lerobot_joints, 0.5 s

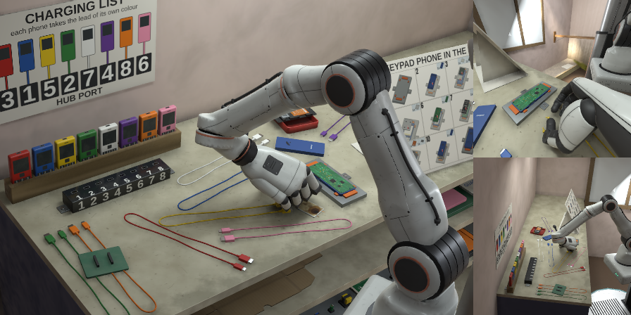R joints 10 32 103 -67 102 164, 457 -262 10, -1 -57 -82, -100 -2 2, 5, tips 24 47 155, 25 87 157, 9 61 105, -14 57 94, -30 55 84. Torso joints 422. Camera -144 1156 1139, 39 -72 -57, -85 -52 8
{"j1.pos": 10.2, "j2.pos": 31.8, "j3.pos": 102.9, "j4.pos": -66.6, "j5.pos": 102.4, "j6.pos": 164.3, "grip.pos": 4, "thumb_x.pos": 24.3, "thumb_y.pos": 47.5, "thumb_z.pos": 154.7, "index_x.pos": 25.0, "index_y.pos": 86.9, "index_z.pos": 156.9, "middle_x.pos": 9.0, "middle_y.pos": 61.3, "middle_z.pos": 105.1, "ring_x.pos": -14.1, "ring_y.pos": 57.1, "ring_z.pos": 93.7, "little_x.pos": -30.1, "little_y.pos": 55.2, "little_z.pos": 84.5, "t1.pos": 421.6}

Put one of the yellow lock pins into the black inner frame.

{"j1.pos": 10.3, "j2.pos": 31.6, "j3.pos": 105.5, "j4.pos": -66.6, "j5.pos": 97.6, "j6.pos": 165.8, "grip.pos": 4, "thumb_x.pos": 24.1, "thumb_y.pos": 46.6, "thumb_z.pos": 154.7, "index_x.pos": 24.7, "index_y.pos": 86.1, "index_z.pos": 157.2, "middle_x.pos": 8.9, "middle_y.pos": 61.0, "middle_z.pos": 105.0, "ring_x.pos": -14.2, "ring_y.pos": 57.6, "ring_z.pos": 93.3, "little_x.pos": -30.4, "little_y.pos": 55.0, "little_z.pos": 84.6, "t1.pos": 421.5}
